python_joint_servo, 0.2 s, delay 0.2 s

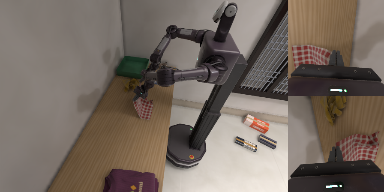R joints 89 23 -118 93 -48 -33 65, 576 -83 253, 54 0 -84, -84 0 -54, 2. L joints 94 27 -126 95 -51 -34 65, 578 170 254, 54 16 -82, 84 -5 54, 2. Torso joints 938. Base. Camera 347 992 1145, 13 -70 -70, -98 -20 2
right.servo_j([1.546, 0.408, -2.067, 1.616, -0.832, -0.578, 1.132])
right.gripper.move(0.002)
left.servo_j([1.637, 0.478, -2.201, 1.659, -0.888, -0.592, 1.139])
left.gripper.move(0.002)
torso.move(0.938)
base.move(0.000, 0.000, 0.000)

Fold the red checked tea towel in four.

right.servo_j([1.469, 0.317, -2.091, 1.351, -0.727, -0.459, 1.008])
right.gripper.move(0.000)
left.servo_j([1.511, 0.401, -2.158, 1.382, -0.802, -0.503, 0.973])
left.gripper.move(0.000)
